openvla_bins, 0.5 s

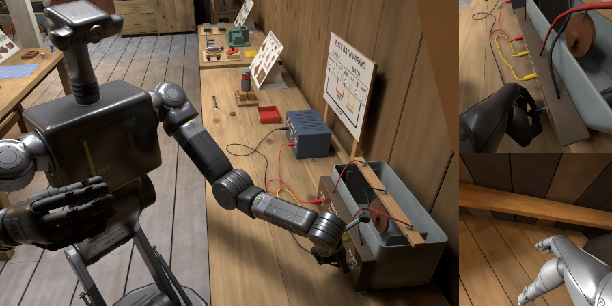R -195 51 514, 85 -38 36, 41 6 -91, 96, tips 15 -12 123, 21 106 124, 4 106 125, -13 107 122, -28 104 102. L 311 316 954, 45 85 26, 14 22 -96, 1, tips 16 -35 106, 19 -57 108, 6 -45 63, -10 -43 56, -22 -42 51. Base. Camera 840, -3 -84 -55

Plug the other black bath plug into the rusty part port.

128 128 128 128 128 128 255 128 128 128 128 128 128 128 128 128 128 128 128 128 128 128 135 127 129 128 128 128 0 128 128 128 128 128 128 128 128 128 128 128 128 128 128 128 128 128 128
